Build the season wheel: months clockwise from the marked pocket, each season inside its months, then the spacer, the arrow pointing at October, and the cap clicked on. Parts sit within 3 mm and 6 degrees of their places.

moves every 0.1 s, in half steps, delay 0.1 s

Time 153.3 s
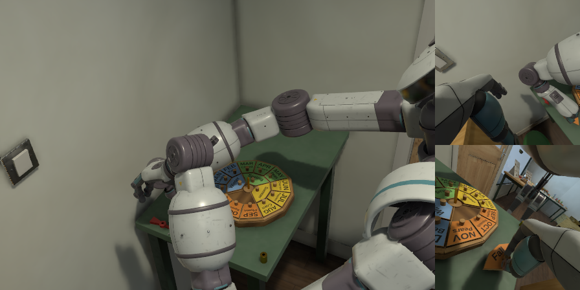C538 R471793516500600500591500459000t521545653i524573654m509554588e545711550 L452724475500600500587500450119t521514652i530370654m506370654e495751386

R514458516501548497500i502487496m500500496e536488552
R514466518501554497500e543496553
R517474519499556498500m500500496e549502557
R518478520499554498500
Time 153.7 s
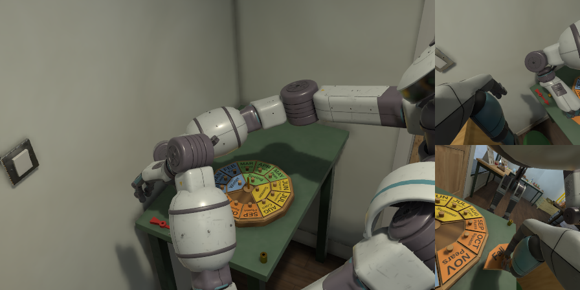C538 R474784519502600501571499429000t521545653i524573655m509554583e552708560 L452724475500600500587500450119t521514652i530370654m506370654e495751386

R521484523498554496500m500500497
R522484525498554496500m500501498
R523488527497554499500e569504557
R523490527497554499500e573500555
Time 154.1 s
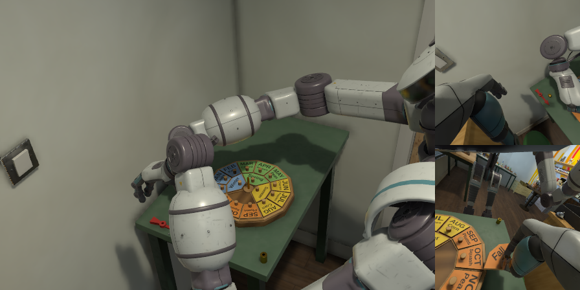C538 R478780524504600500538498407000t521545653i524573655m509555580e564710571 L452724475500600500587500450119t521514652i530370654m506370654e495751386

R523492527497554499500e576502552
R525494526497554497500e577504549
R525496526497554497500e578504546
R524498529497554499500e581502543
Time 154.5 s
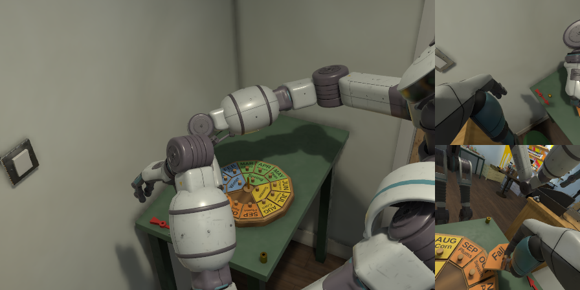C538 R483779529506600497499497400000t521545653i524573655m509555579e579710582 L452724475500600500587500450119t521514652i530370654m506370654e495751386

R524498529497554499500e582498540
R526500528497554499500e582496536
R526502528497554499500e581494534
R524500529497554499500e579490530
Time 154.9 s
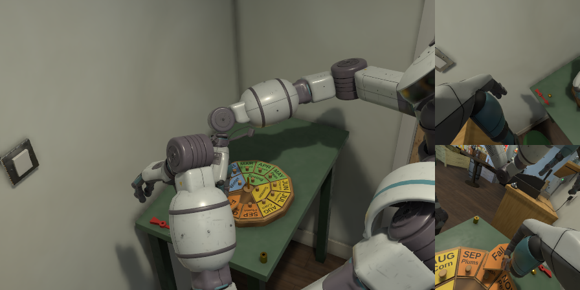C538 R488778535506600494460497408000t521545653i524573655m509555579e596709590 L452724475500600500587499450119t521514652i530370654m506370654e495751386

R525502526496554500500e578490527
R525500526496554502500e577486525
R527502527498554501500e573484522
R527502527497554499500e568482520
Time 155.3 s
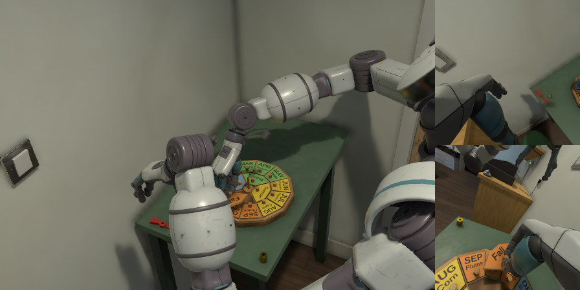C538 R493778541503599490427496431000t521545653i524573655m509555579e612706596 L452724475500600500587500450119t521514652i530370654m506370654e495751386

R526500528496554500500e564482515
R526502528496554502500
R525502526498554501500
R525504526498554501500
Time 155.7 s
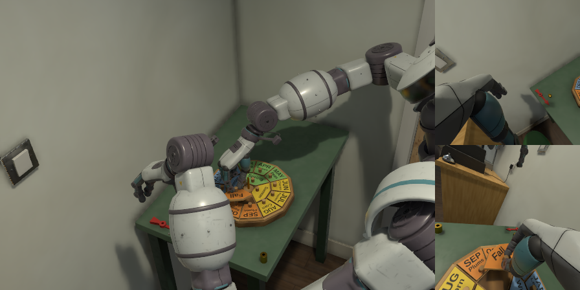C538 R499778547499599488406495465000t521545653i524573655m509555579e626703600 L452724475500600500587500450119t521514652i530370654m506370654e495751386

R525508526496554502500
R525516526496552502500
R521528521498542501500
R514534516498530501500
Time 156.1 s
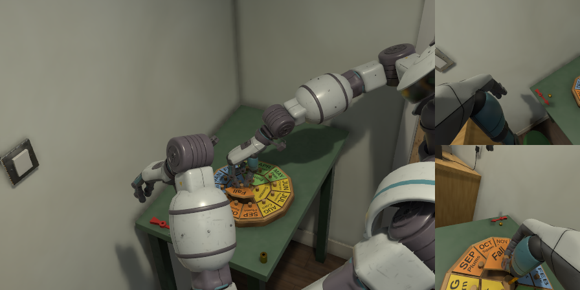C538 R504781552494599487400494502000t521545653i524573655m509555579e637705600 L452724475500600500587500450119t521514652i530370654m506370654e495751386

R506532508500516500500e507514497
R502522504
hold
hold
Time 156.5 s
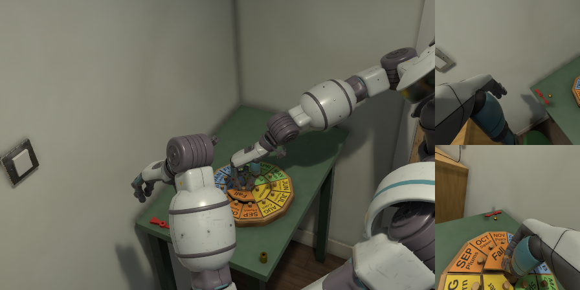C538 R505786554492599487401494512000t521545653i524573655m509555579e639708599 L452724475500600500587500450119t521514652i530370654m506370654e495751386

R500500500
R500500500500502500500t503513496m500501499
hold
hold
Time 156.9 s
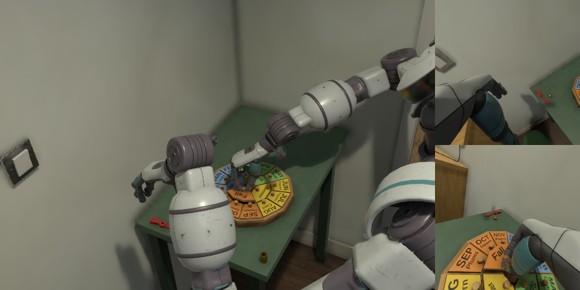C538 R505787554492599487401494513000t522545653i524573655m509556579e639708599 L452724475500600500587500450119t521514652i530370654m506370654e495751386

hold
R500506504
R501510506497504499500
R502512504
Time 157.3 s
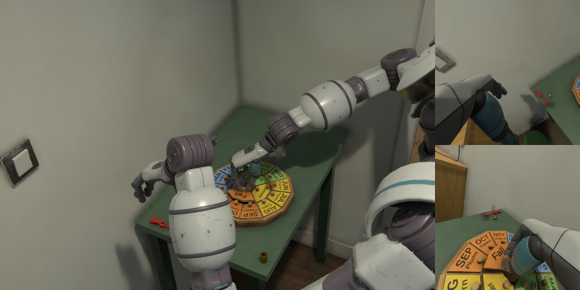C538 R505787554492599487401494513000t522545653i524573655m509556579e639709599 L452724475500600500587500450119t521514652i530370654m506370654e495751386

R501510502
R501508502
R502504504502500499500
R501500502505500496500
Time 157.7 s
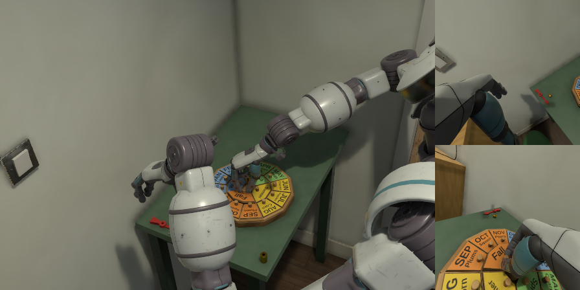C538 R505789555493599486401495515000t522545653i524573655m509556579e639710599 L452724475500600500587500450119t521514652i530370654m506370654e495751386

R499500498510500493500t502510497i502490496
R498504495514500492500t501503499i501497499
R497506493514500492500t500499500i500501500
R498504495511500495500
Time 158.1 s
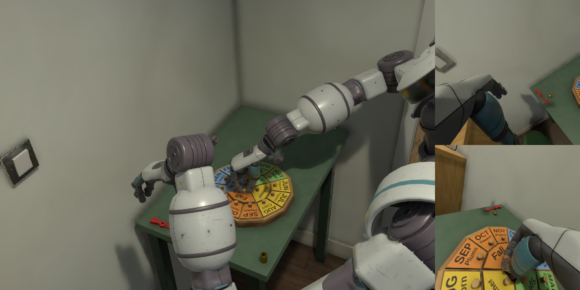C538 R505790554497600494401498515000t522544653i525574655m509556579e637710598 L452724475500600500587500450119t521514652i530370654m506370654e495751386

Rt500499500i499500500
R500500500i499501500
Rt500497500i499503500
Rt500493500i499506500m500498503
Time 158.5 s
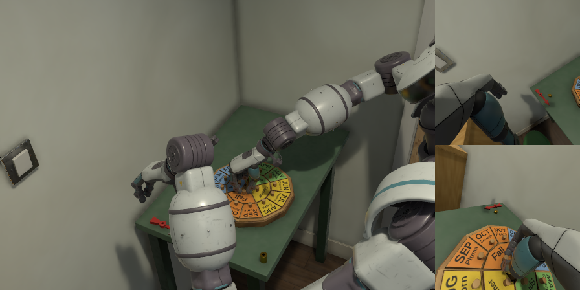C538 R505790554499600497401499515003t522543653i524576655m509556579e634711598 L452724475500600500587500450119t521514652i530370654m506370654e495751386

Rt500494500i500504500m500499504
Rt500499500i500499500m500499509
R500492496t500498500i500501500m500501506
R502482490t500495500i499505500m500500504
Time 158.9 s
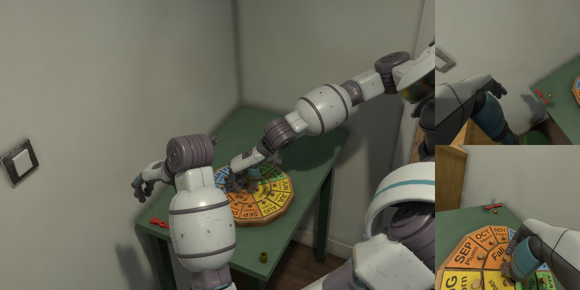C538 R505790554499600497401499515009t522537653i523579655m509554586e634711598 L452724475500600500587500450119t521514652i530370654m506370654e495751386

R506474469500504500500m500500503
R511476440500510500500
R514482415500516500500m499500503e472522491
R516488403502520499500m499500503
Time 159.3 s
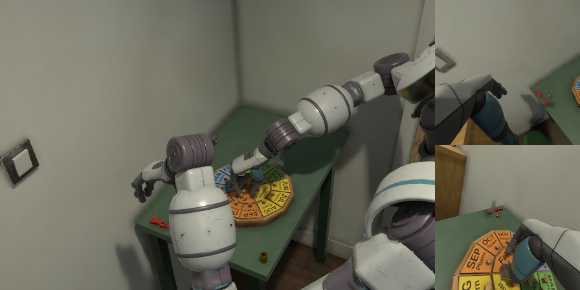C538 R507785545499600497402499519017t521532653i523584655m509555589e633712598 L452724475500600500587499450119t521514652i530370654m506370654e495751386

R517492400502524499500
R518496398502526499500m500500502
R518498398501526497500e432554465
R517500396501524497500e424556457
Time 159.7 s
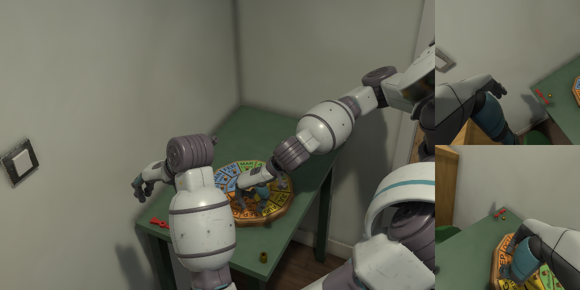C538 R510784527498600498406499534017t521532653i523585655m508554592e624721593 L452724475500600500587499450119t521514652i530370654m506370654e495751386

R515502397502524499500e421562450
R517508396504524498500e418568438
R518510398503524497500e417568432
R516512403501522497500e423564427
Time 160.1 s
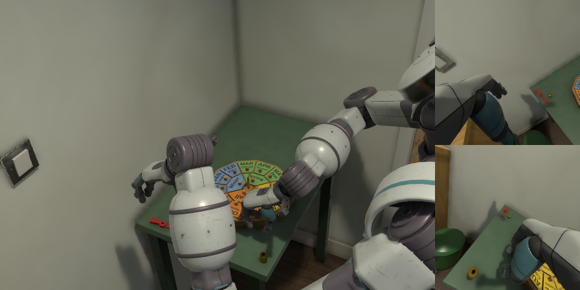C538 R514784502499600499415499552017t521532653i523585655m508554593e609734583 L452724475500600500587499450119t521514652i530370654m506370654e495751386

R513520422501514497500
R509520446502508499500
R505520472
R502516490
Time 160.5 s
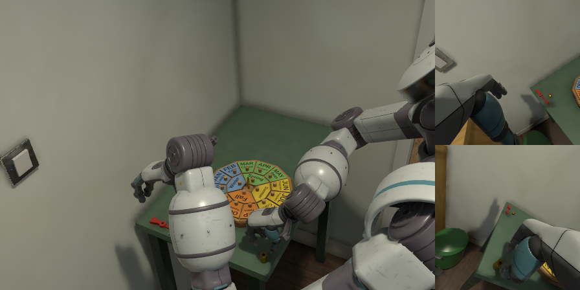C538 R516787488499600500420500560017t521532653i523585655m508554593e597745571 L452724475500600500587500450119t521514652i530370654m506370654e495751386

R501510497
hold
hold
hold
hold
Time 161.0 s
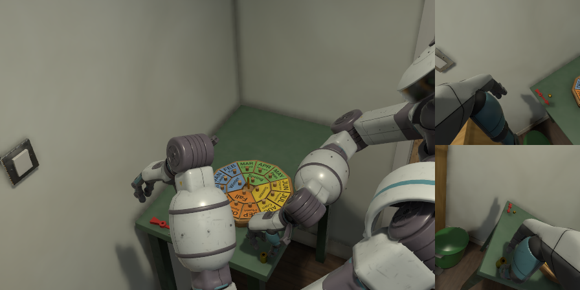C538 R516790487500600500420500561017t521532653i523585655m508554593e597747569 L452724475500600500587500450119t521514652i530370654m506370654e495751386

R499516503499500498500
R499530503t500501500i500497500
R499532503t500505500i501494500e504504500
R498522501i501494500
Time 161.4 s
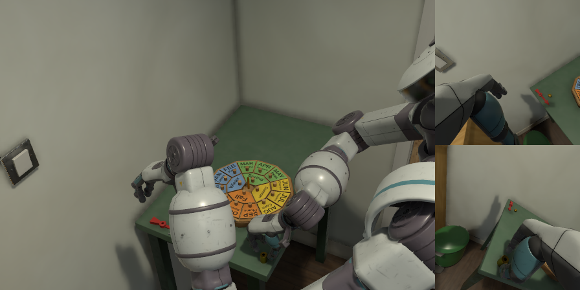C538 R516794487501600500420501561016t522533653i523583655m508554593e598748569 L452724475500600500587499450119t521514652i530370654m506370654e495751386

R498514501t500504500i501494500
Rt500504500i501494500
R500502500t500504500i501494500
Rt499500500i500498500
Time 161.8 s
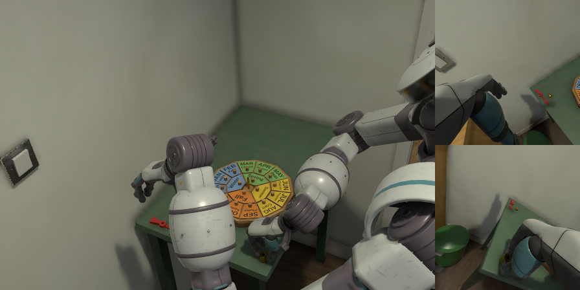C538 R516796488501600500420501561007t522538653i524576655m508555593e598748569 L452724475500600500587500450119t521514652i530370654m506370654e495751386

Rt500505499i500494498m500500499
Rt501511497i501489496m500499496
R500498500t502514496i502487495
R500488500m500500496
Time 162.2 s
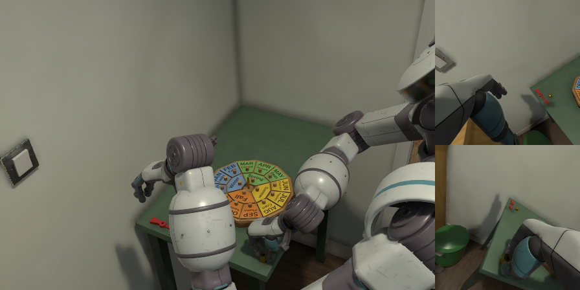C538 R516796488501600500420501561005t521538653i524574655m508554590e598748569 L452724475500600500587500450119t521514652i530370654m506370654e495751386

R501470502500502500500t502515496i502486496m500500496
R499444513500508500500m500500496e487482506
R497424528500514500500m500500496e483476512
R494422551502520499500e493472518
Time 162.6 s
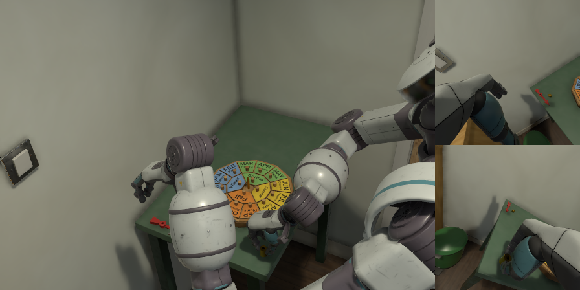C538 R516788489500600500423500564005t521539653i524574655m508554585e597746570 L452724475500600500587500450119t521514652i530370654m506370654e495751386

R495432572501524497500m500500496e507472525
R492446589500526500500e521468532
R491464598500526500500m500500497e532472536
R490478605500526500500m500501497e535474535
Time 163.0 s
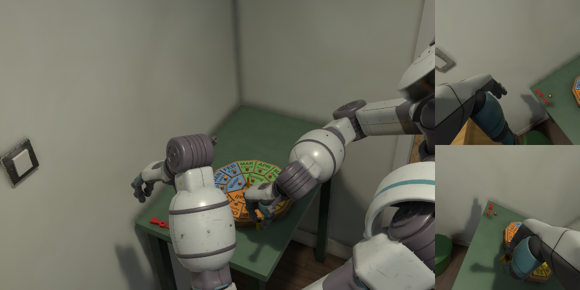C538 R515775505500600499435501576005t521539653i524574655m509554581e598740575 L452724475500600500587499450119t521514652i530370654m506370654e495751386

R488486606500526500500e539474533
R488494606502528499500e539476529
R490496605503528501500e537478525
R491500607503526501500e537480523
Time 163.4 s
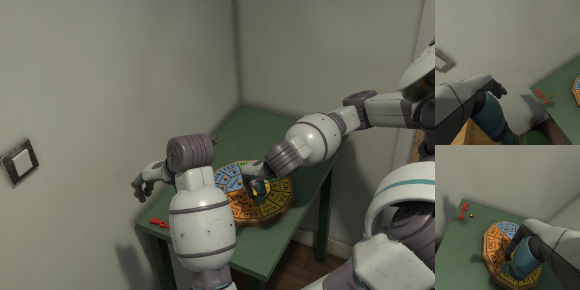C538 R512772528500600499451501587005t521539653i524574655m509555579e607735582 L452724475500600500587500450119t521514652i530370654m506370654e495751386

R491502607500526500500e534482522
R488500606500526500500e528482518
R489502599501522502500e524482515
R491502578503514501500e521486513
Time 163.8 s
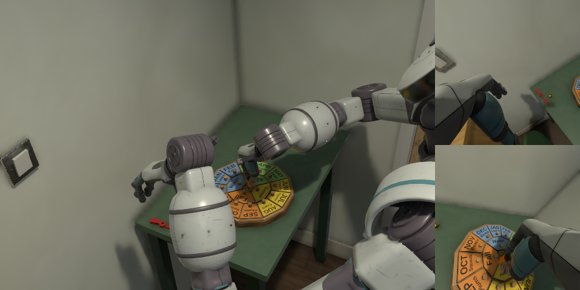C538 R510773550500600499469501595005t521539653i524574655m509555579e614731586 L452724475500600500587500450119t521514652i530370654m506370654e495751386

R496502554503508501500e516488511
R497502532
R498506516
hold
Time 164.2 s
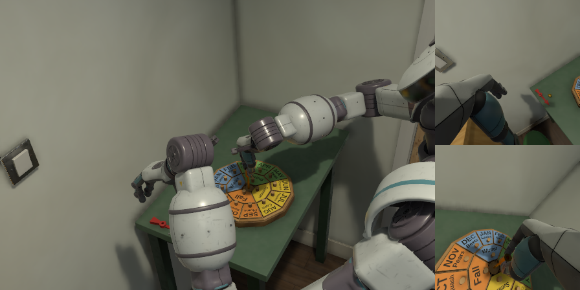C538 R509773561500600500474500596005t521539653i524574655m509555579e617728589 L452724475500600500587500450119t521514652i530370654m506370654e495751386

hold
hold
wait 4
R500502500
R499506498
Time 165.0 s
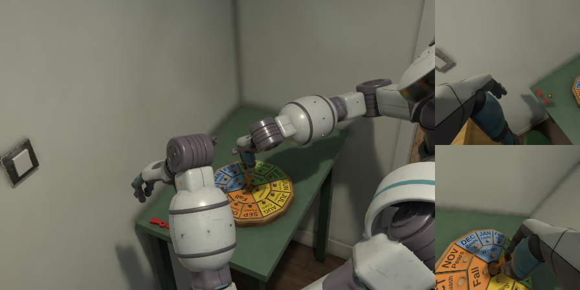C538 R509774561500600500474500596005t521539653i524574655m509555579e618728589 L452724475500600500587500450119t521514652i530370654m506370654e495751386

R499508498503500501500
R500506500
R500506500
R500506500
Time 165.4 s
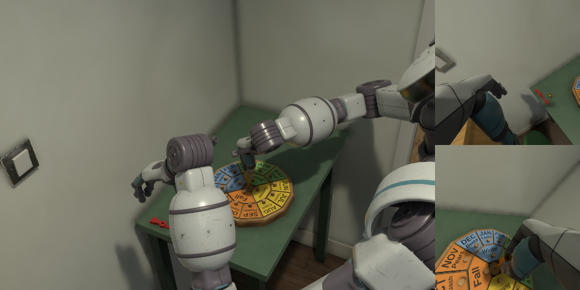C538 R509775561499600501474499596005t521539653i524574655m509555579e618729588 L452724475500600500587500450119t521514652i530370654m506370654e495751386

R502506499
R502504499
R500504500
R500506500
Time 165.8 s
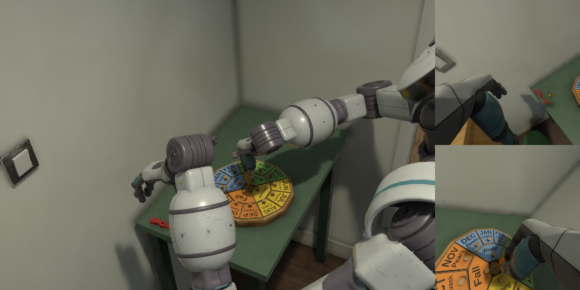C538 R509776561499600501474499596005t521539653i524574655m509555579e618729588 L452724475500600500587500450119t521514652i530370654m506370654e495751386

hold
hold
R500500500
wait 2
R499508498
R499518498
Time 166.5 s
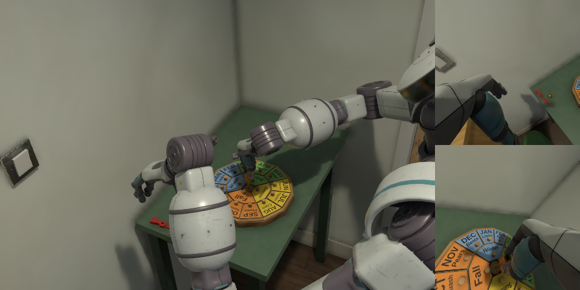C538 R509777561499600501474499596005t521539653i524574655m509555579e618730588 L452724475500600500587500450119t521514652i530370654m506370654e495751386

R500530500
R500534500
R500536500
R500532500e503506497
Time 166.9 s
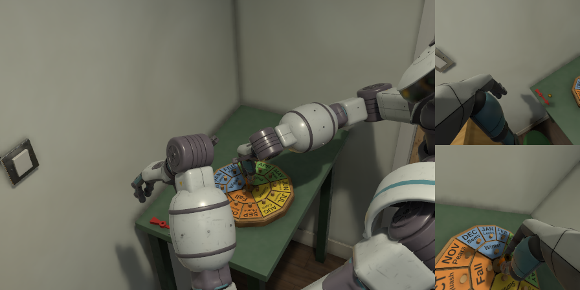C538 R509783561499600501474499596005t521539653i524574655m509555579e619732587 L452724475500600500587500450119t521514652i530370654m506370654e495751386

R500524500
R500514500t502511497i501490497
R502510499t501504499i501496499
R500506500t500499500i500501500
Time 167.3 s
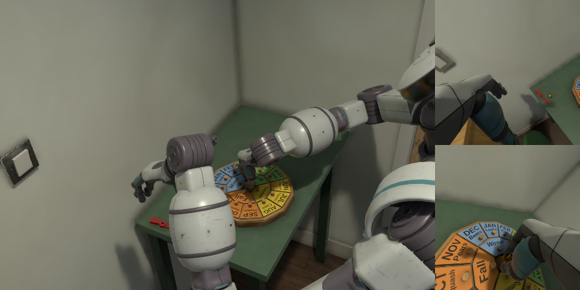C538 R509788561499600501474499596005t521539653i524574655m509555579e619733586 L452724475500600500587500450119t521514652i530370654m506370654e495751386

hold
Rt500499500
Rt500499500i500501500
Rt500497500i499503500
Rt500493500i499508499m500499503
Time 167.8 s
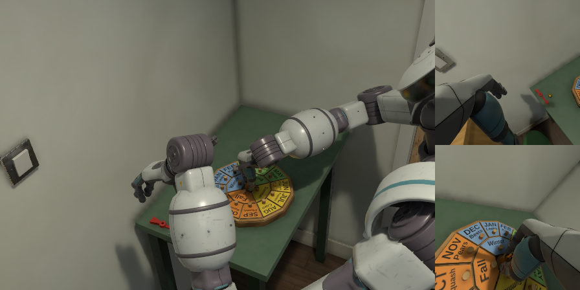C538 R509789561499600501474499596009t521537653i524576655m509555579e620734586 L452724475500600500587500450119t521514652i530370654m506370654e495751386

Rt500494500m500500505
Rt500498500m500497507
R500498500t500504500i500498500m500500512
R500488500i500499500m500500509
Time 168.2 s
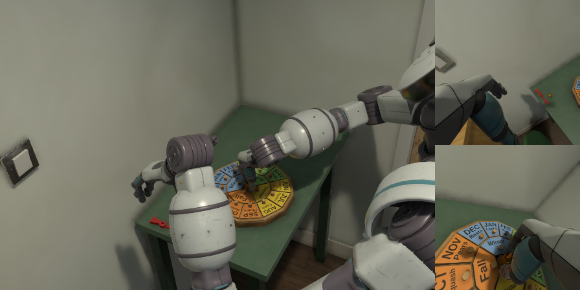C538 R509789561499600501474499596018t521531653i523584654m509554584e620734586 L452724475500600500587500450119t521514652i530370654m506370654e495751386

R500474500t501508499i501495499m500502503
R499458498500488500500t500503500i500499500m500501501
R497450493499474498500t500501500
R491454484499462498500t500505499i500496500m500500499e514462522
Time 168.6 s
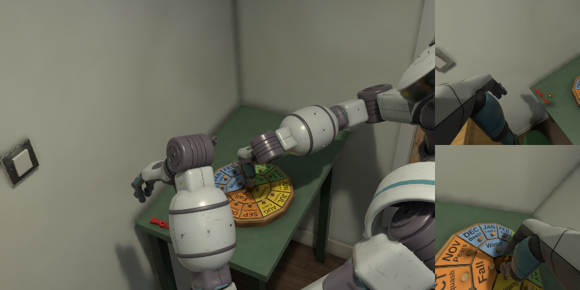C538 R509785561499600501473499596010t522537653i523581654m509554591e620732587 L452724475500600500587500450119t521514652i530370654m506370654e495751386

R486470478499454498500t500499500i500499500m500500501e516464521
R481494473498450501500t500501500i500499500m500500501e518476516
R481518473498450501500t500497501e520488511
R487530482498460501500
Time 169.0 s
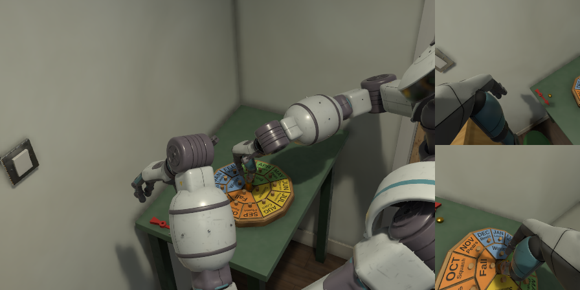C538 R506778557500600501442499582008t522538653i523579654m509554592e623725591 L452724475500600500587499450119t521514652i530370654m506370654e495751386

R494534492498472501500
R499530498498484501500
R500520500
hold
